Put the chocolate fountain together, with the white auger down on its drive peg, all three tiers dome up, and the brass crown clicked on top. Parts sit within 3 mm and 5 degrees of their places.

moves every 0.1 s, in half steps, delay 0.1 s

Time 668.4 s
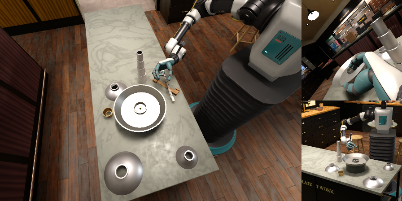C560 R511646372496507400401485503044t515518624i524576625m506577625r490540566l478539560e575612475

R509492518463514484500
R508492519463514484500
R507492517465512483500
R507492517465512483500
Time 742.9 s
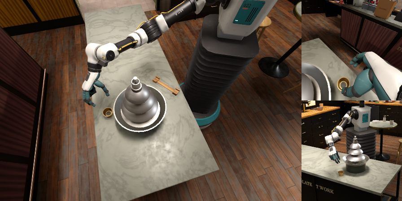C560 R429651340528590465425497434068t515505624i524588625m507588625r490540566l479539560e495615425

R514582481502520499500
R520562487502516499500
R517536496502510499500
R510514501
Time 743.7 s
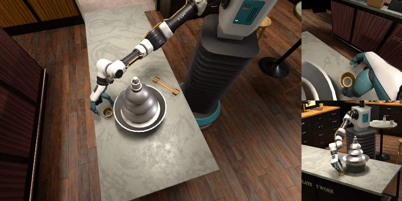C560 R431668336524590463417500445068t515505624i524588625m507588625r490540566l479539560e502623420

R507536503
R507556503t500505500i500497500m500497500r500500499l500500499
R504554502i500495500m500495500r499500500l501500500
R504548502i500495500m500495500r499500500
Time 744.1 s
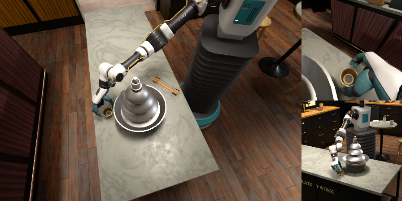C560 R431676336524590463417500445064t515507625i524586625m507587625r490540566l479539559e503624418

R504532502t500504500i500495500m500495500r500500501
R504514502t500504500i500495500m500495500r501500500
Rt500504500i500495500m500495500
Rt500504500i500495500m500495500
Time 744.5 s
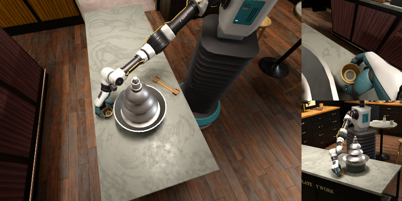C560 R431683336524590463417500445053t515512624i524580625m507580625r490540566l479539560e505624414

Rt500504500i500495500m500495500
Rt500504500i500495500m500495500
Rt500504500i500495500m500495500
Rt500504500i500495500m500495500
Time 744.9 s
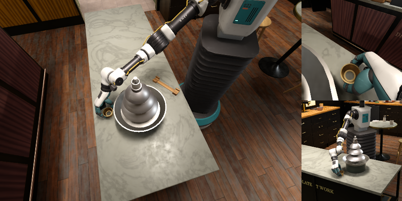C560 R431683336524590463417500445043t515516625i524574625m507574625r491540566l479539560e505624414

Rt500499500i499500500m500494500
Rt500504499i499498499m500498499
Rt501512498i499495499m500497498r500500498l500500498
Rt501515498i500494499m500496498r500500497l500500497
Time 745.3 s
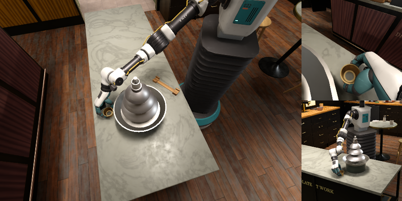C560 R431683336524590463417500445040t515517624i523572625m507572625r491540566l479539559e505624414

hold
Ri500493499m499494499r500500497l501500497
Rr500500497
Rl501501498
R507494503i499493499m500494498r499500497l500500498
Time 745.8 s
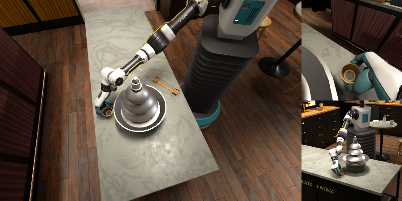C560 R431683336524590463417500445039t515518624i524572625m506571625r491540561l480539555e505624414

hold
Rr500501497l500500498
hold
hold
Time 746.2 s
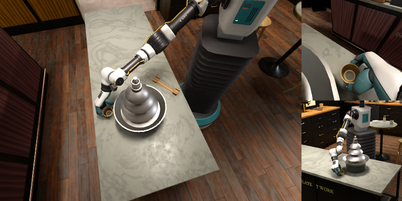C560 R431682336524590463417500445038t515518624i524572626m506571625r490540559l479539553e505624414

R504472502t501518497i499490498m500492498r499501499l500501499
R502448503498496501500t501522495i498488497m500490497
R491420508498488504500t501524495i498487497m500489497r499501499
R484404513498482504500r500501499l500501499
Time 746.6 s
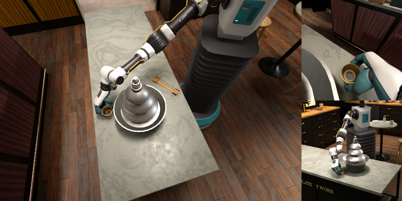C560 R431677336525590463418499443038t515519624i524571625m506571625r490541557l479540552e503624418

R486386512499478503500t502525494i499486497m500488496
R498380508498476501500t502523494i499487497m500489496r500501499
R516376502500474500500r500501499l500501500
R529378497500476500500
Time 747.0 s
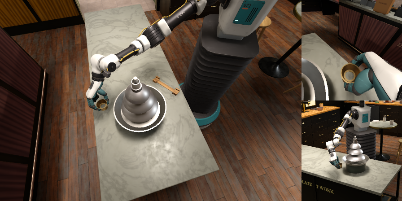C560 R429656338528590466427497432037t515519624i524571625m507571625r490542556l478541551e497616421

R539380493500478500500t502523495
R545380492500478500500t503526494i498486497m499488496
R550384493500480500500t503529492i498484496m499486495
R555388492499480498500t503532490i497483495m499485494
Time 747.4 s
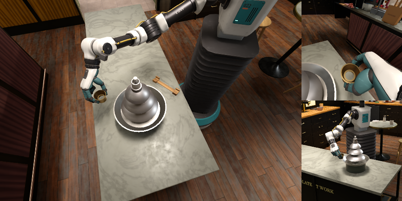C560 R435636337532590471437497423037t515519624i524571625m507571625r490543556l478542551e494611422

R559390494499480498500
R562392495500480500500
R565392497500482500500t503532491m500485495
R570394497500482500500
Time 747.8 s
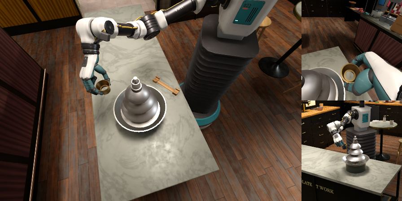C560 R445616335536590475447497415036t515519624i523571625m506570625r490543556l478542551e492606421

R574398499500480500500
R577404499500480500500
R582410501499480498500
R591422499499476498500
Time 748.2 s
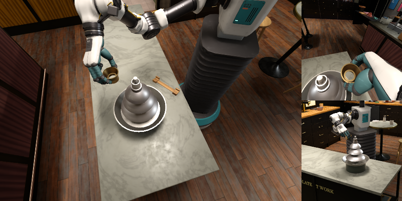C560 R459596335538590480458497409037t515519624i523571625m506570625r490543556l478542551e492602416

R594456497502472499500
R588496495503470498500
R557526496503478498500
R523538499503488498500
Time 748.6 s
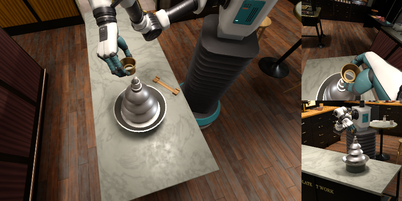C560 R478588334542590489477498403037t515519624i523571625m506570625r490543556l478542551e494602412

R504526502
R502508503500498500500
hold
hold
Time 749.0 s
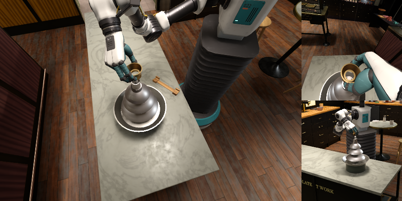C560 R479593334543590491480500402037t515519624i523571625m506570625r490543556l478542551e494604413

hold
hold
R501498502
R500498500
hold
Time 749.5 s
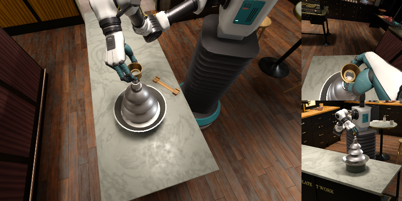C560 R479593334543590491480499402037t515519624i523571625m506570625r490543556l478542551e494604413

hold
hold
R502512503499500503500
R502526503499500506500
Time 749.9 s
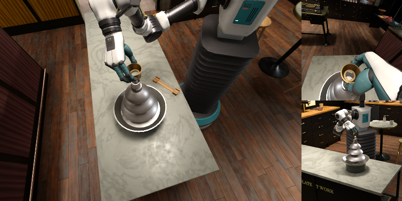C560 R479593334543590491480499402037t515519624i523571625m506570625r490543556l478542551e494604413

R502534503
R502530503
R503524501
R503520501
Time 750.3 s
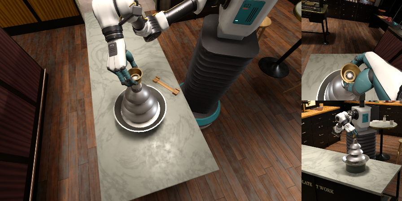C560 R479601334540591491480499402037t515519624i523571625m506570625r490543556l478542551e494607418

R503516501
R504514502
R504508502t502527493i499485496m499488496
hold
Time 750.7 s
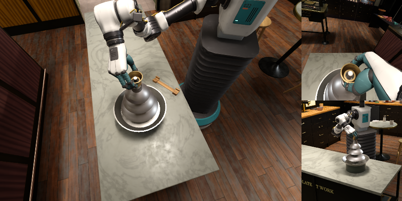C560 R479604334540591491480498402037t515519624i523571625m506570625r490543556l478542551e493608420

Rt503529492m500487496
Ri498484496
hold
R504498502
R504500502
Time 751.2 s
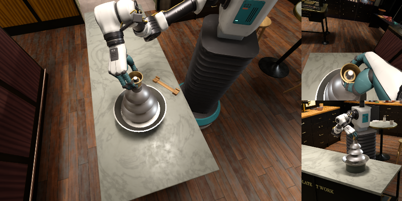C560 R479604334540591491480498402037t515519624i524571625m507570625r490543556l478542551e493609420

R504504502
R503510501t504532491i498483496m499485495
R503516501
R503520501
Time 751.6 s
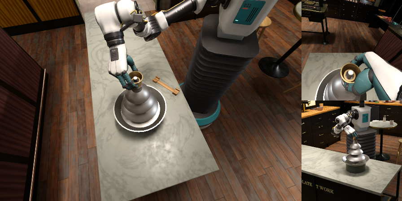C560 R479605334540591490480498402036t515519624i524570625m506570625r490543556l478542551e493609421

R506524501
R506530501
R504528499
hold
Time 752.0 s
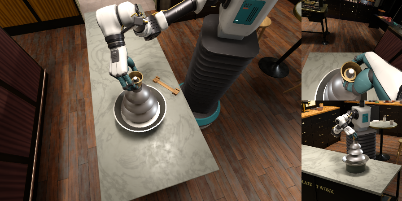C560 R479608334540591490480498402032t517522624i525571626m506567624r490543556l478542551e493610423

Rt501529491i497482495m500490497
R504500502i498487496m500489497
hold
hold
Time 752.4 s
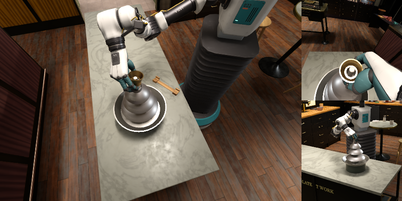C560 R479609334540591490480498402027t516525624i524567625m506567624r490543556l478542551e493610423

R503498501
R503496501500500500500
hold
R501496502
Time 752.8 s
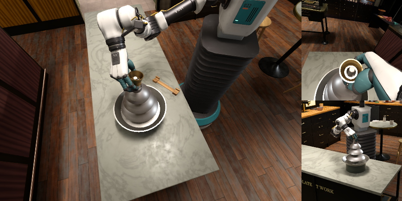C560 R479609334540591490480497402027t516525624i524567625m506567624r490543556l478542551e493610423

Rt501525492
hold
hold
Rt501513497i499493498m500494498
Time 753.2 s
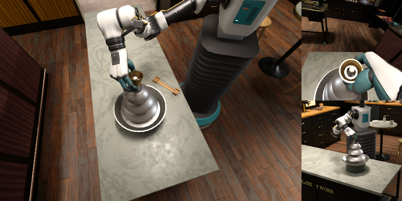C560 R479609334540591490480497402027t515525624i524567625m506567624r490543556l478542551e493610424

Rt501500500i500500501m500499500
Rt500498500i500502500m500502500
Rt500497500i500504500m500504500
Rt500491500i500511499m500511500r500499502l500499501
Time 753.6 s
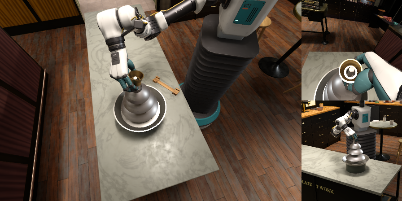C560 R478609334540591490480498402033t516521624i524569625m506570624r490543556l478542551e493610423

Rt500481500i500519500m500518501r500497503l501498505
Rt500486500i500515500r500498506l500499503
Rt499493500r500499504l501499505
Rl501499504
